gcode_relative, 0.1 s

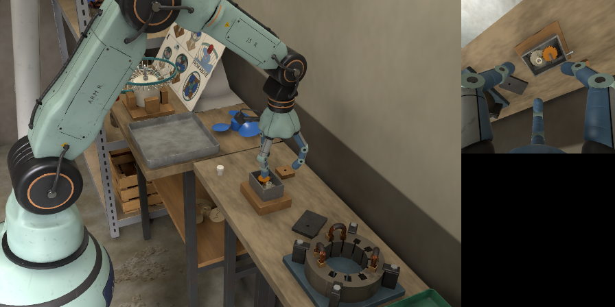R 463 130 975, 0 0 -100, 73 68 0, 78, tips 0 -48 147, 40 23 147, -40 23 147. Base. Camera 143 -825 1659, 18 81 -55, 98 -20 2

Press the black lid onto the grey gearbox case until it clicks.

G91 G1 X10.6 Y-19.2 Z-7.9 A-0.3 B0.3 C0.4 S80.7
